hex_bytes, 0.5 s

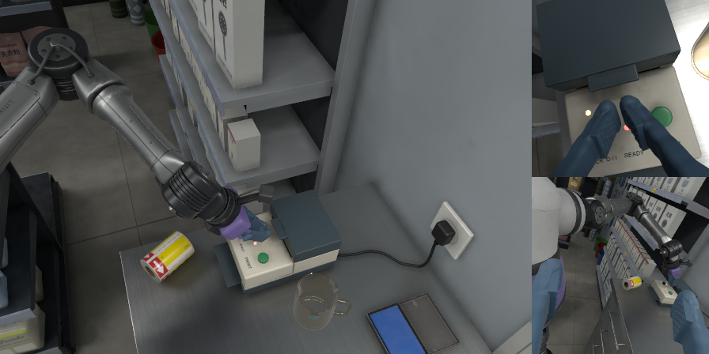R -312 448 -101, -8 9 99, 99 -12 9, 100. L 13 699 477, 54 82 20, 35 0 -94, 3. Camera 814, 3 75 66, 100 -3 0

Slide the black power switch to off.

8008008008008008000007687C88897F67787FCFF6
